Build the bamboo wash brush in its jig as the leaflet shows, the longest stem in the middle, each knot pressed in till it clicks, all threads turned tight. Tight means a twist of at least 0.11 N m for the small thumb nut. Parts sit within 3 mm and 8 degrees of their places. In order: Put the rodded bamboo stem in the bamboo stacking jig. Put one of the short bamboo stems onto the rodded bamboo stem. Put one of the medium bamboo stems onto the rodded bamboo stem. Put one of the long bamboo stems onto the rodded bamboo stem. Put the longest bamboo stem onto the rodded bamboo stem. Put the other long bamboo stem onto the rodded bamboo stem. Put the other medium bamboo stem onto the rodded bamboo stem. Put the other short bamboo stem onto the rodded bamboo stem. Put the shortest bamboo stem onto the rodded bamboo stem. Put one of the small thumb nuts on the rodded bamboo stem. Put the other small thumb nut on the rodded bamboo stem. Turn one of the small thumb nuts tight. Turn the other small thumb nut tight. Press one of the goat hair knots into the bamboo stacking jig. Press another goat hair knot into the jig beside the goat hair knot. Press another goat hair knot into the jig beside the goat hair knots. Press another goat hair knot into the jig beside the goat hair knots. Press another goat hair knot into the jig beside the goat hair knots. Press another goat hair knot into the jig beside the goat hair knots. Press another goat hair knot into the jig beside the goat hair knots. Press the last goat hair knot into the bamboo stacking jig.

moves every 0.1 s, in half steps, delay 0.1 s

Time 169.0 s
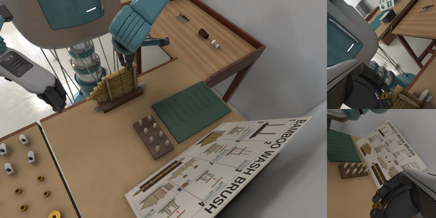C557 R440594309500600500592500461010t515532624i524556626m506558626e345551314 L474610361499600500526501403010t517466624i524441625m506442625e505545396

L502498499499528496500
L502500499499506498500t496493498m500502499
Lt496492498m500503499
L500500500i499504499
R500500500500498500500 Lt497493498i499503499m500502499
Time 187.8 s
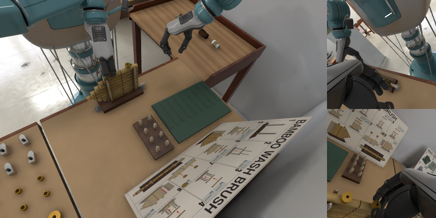C557 R463609352500600500521500402010t514533623i524559625m507557624e408556324 L514603375500600500599500512024t515472624i524434625m506434625e537540443

hold
R501500502500500500500t503507499i499496499m499498499
Rt501502500i500499500m500499500
Rt500499500i500501500m500501500
Rt500499500
Rt500498500i500502500m500502500
Rm500502500
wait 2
R502500499500492500500t500501500
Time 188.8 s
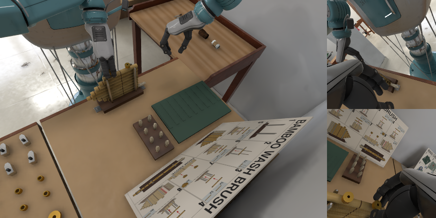C557 R463609352500600500521500402015t514531624i524562626m506560625e408556324 L514603375500600500599500513024t515472624i524434625m506434625e537540443

R502500499500454500500e478456477
R500500500500412500500
R497498500501392502500m501500499
R497498500501388502500t500501499
R499498498502386499500e402466466
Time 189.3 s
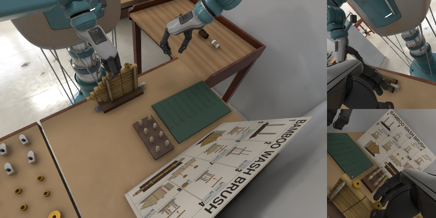C557 R463609352499600499582501442015t514531624i524562626m507561624e393546314 L514603375500600500599500513024t515472624i524434625m506434625e537541443

R499500498502388499500m500499500
R499500498502400499500t500501500
R500500500503414500500e478448497
R500500500503424500500
R502498499502434499500
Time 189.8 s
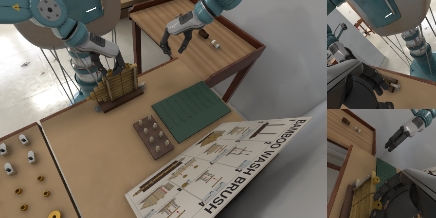C557 R462610352499600499596501527014t514532624i524562626m507560624e382533312 L514603375500600500599500513024t515472624i524434625m506434625e537540443

R502498499502442499500m499499500
R502498499500444500500e500524497
R502500499500442500500
R500502500501430502500
R501500502501416502500
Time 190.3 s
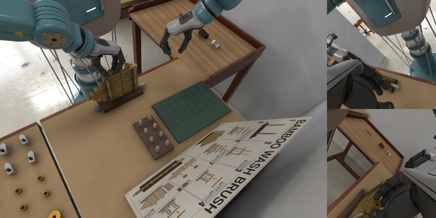C557 R463609351499600499567501574014t514532624i525563626m506560624e384539312 L514603375500600500599500512024t515472624i524434625m506434625e537540443

R501500502502404499500
R500500500502394499500m501500500e576530525
R500500500500388500500
R501500502498386501500
R501502502498386501500e594500555
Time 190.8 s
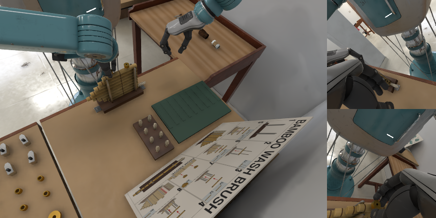C557 R463609352500600501477499597014t514532624i525563626m507560624e404548320 L514603375500600500599500513024t515472624i524434625m506434625e537541443

R500500500497388500500
R500500500497388500500t501503501i499494500m499501501e578488557
R500502500497386500500t501498501i499498500e564498552
R502502499496410501500t501502500i499497499m499499500
R500502497496456501500t501507498i499496498m500496499
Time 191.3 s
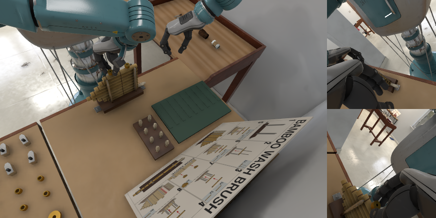C557 R463609352500600501407499536014t515531625i524561626m506560625e422547333 L514604375500600500599500512024t515472624i524434625m506434625e537541443

R499500496497512500500t500509497m500496498
R500502497497568500500t500504498i500498499m500499499e474504475
R500502497497602500500t500502499m500501500
R500500497500612500500t501503499i499497499
R499500498502614499500t502504499m500499500
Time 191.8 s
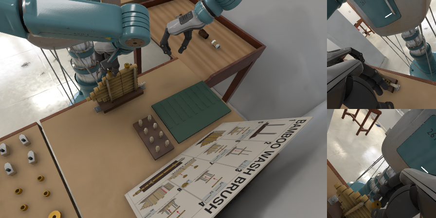C557 R463610352500600499442500581011t514533623i524560625m506559624e413549326 L514603375500600500599500513024t515472624i524434625m506434625e537541443

R497500500500614500500t502505499i499496499m500498499
R497500500500614500500t502506499e400498450
R500500500502614499500t502507498m500497499
R500500500500608497500
R498500501500600497500t502508498i499494498m500497499e425472476
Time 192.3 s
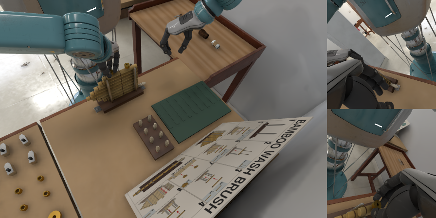C557 R463610351499600499541501591010t514534623i524560625m506558624e389549313 L514603375500600500599500513024t515472624i524434625m506434625e537541443

R498500501499592498500
R498500501502580499500
R498500501502570499500i499495499e482458496
R498500501502564499500
R498500504500566500500
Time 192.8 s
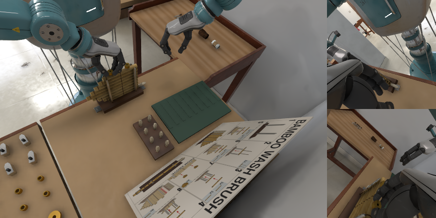C557 R463610351500600499591501542010t514534624i524560626m506558624e380538311 L514603375500600500599500513024t515472624i524434625m506434625e537541443

R500500503500574500500
R501500502500578500500
R501500502500588500500e528540507
R501500502500602500500
R501500502499612498500e578542524
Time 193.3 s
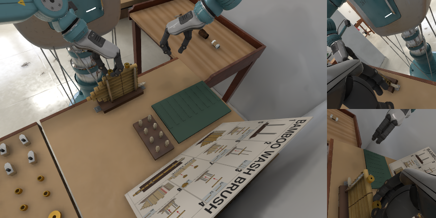C557 R462610352499600500594501467010t513534624i524559626m506558624e385547312 L514603375500600500599500512024t515472624i524434625m506434625e537540443

R501500502499614498500
R503500500498614501500e602536546
R501502502500614503500e606504551
R501500502497586502500e580484540
R501500502497542502500
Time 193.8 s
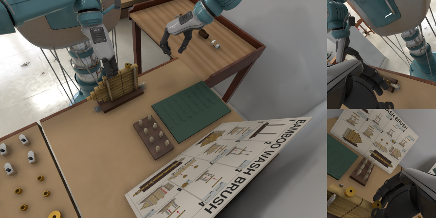C557 R463609352500600500526500403010t513534624i524559626m506558624e408552323 L514603375500600500599500512024t515472624i524434625m506434625e537540443

hold
hold
R500500500t504508498
Rt502504499i500498499m500499499
Rt499500500i500501500m500501500
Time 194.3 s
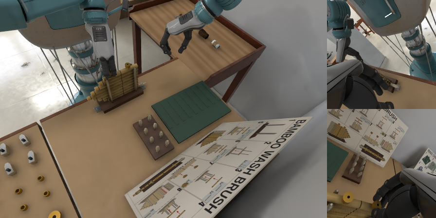C557 R463609352500600500521500402010t513534624i524559626m506558624e409552324 L514603375500600500599500513024t515472624i524434625m506434625e537540443

R500500500500500500500t500499500
Rt500498500i500502500m500502500
Rt500498500i500502500m500502500
hold
Rm500501500
Rt501500500
R500500500500470500500
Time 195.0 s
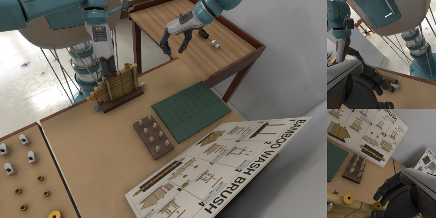C557 R463609352500600500521500402016t513531624i524562626m506561624e409552324 L514603375500600500599500513024t515472624i524434625m506434625e537540443

R500500500500426500500e451462464
R499500498500398500500
R497500500501388502500
R497500500503386500500e401462462
R499498498502386499500i500502500
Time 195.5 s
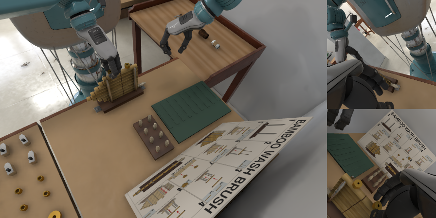C557 R463610352499600499583501444016t514531624i524562626m506562624e391542314 L514603375500600500599500513024t515472624i524434625m506434625e537541443

R499498498502394499500m500501501e436454485
R500500500502408499500t501499501i500501500
R500500500503418500500m500501501e503426508
R502498499503432500500m500501500
R504496495502448499500t501500500
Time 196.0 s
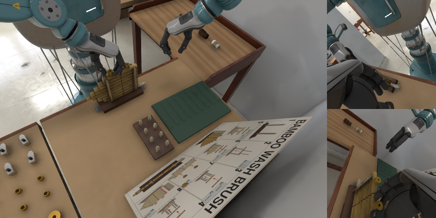C557 R462610352499600499594501533018t514530625i524564626m506563625e385526313 L514604375500600500599500513024t515472624i524434625m506434625e537541443

R504498495500454497500e511492504
R503500498500456500500e493546490
R500500500501454502500e484576485
R498500501500438500500e493598490
R500502500500418500500
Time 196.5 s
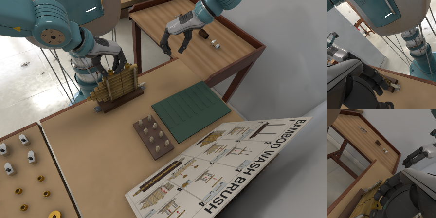C557 R463609352499600500575501567018t515530625i524564626m506563625e384538312 L514604375500600500599500512024t515472624i524434625m506434625e537541443

R499500498500402500500
R501500502500392500500
R503500500500388500500
R503502500500386500500e600510547
R501502502498386501500
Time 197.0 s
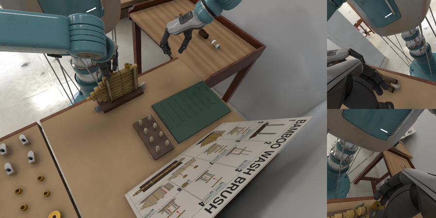C557 R463609352500600501490499600018t515530625i524564626m506563625e403549319 L514603375500600500599500513024t515472624i524434625m506434625e537540443

R501500502497386500500e593484558
R502502499497386500500t500506500i500494500m500495500
R502500499496386501500
R502502499496408501500i499494500m500495500
R502500499496450501500t500503499i499498499m500500499
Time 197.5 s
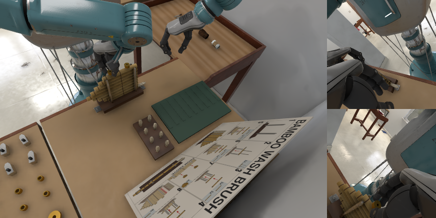C557 R463609352500600502410499543012t515533625i525560626m506559625e421547333 L514603375500600500599500513024t515472624i524434625m506434625e537540443

R500500497496506501500t500507497i499496498m500499499
R500502497496562498500t500511496i499495497m500497498
R500502497497598500500e450506457
R500500497500612500500i499494498m500496498
R499500498500614500500t503510498
